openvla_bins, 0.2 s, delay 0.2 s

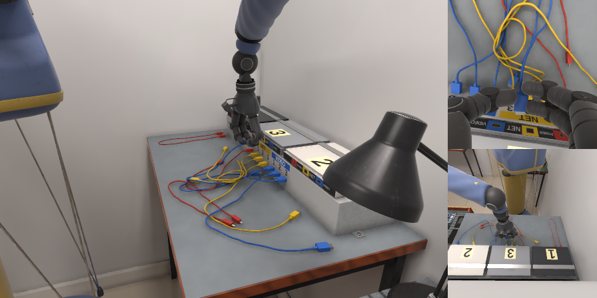R 77 -19 1009, 6 91 42, -46 -35 82, 8, tips 0 -19 159, 15 8 161, -15 16 160. Camera 464, -1 -93 -36

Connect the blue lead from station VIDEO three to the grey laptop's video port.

132 129 126 129 133 131 0 128 128 128 128 128 128 128 128 128
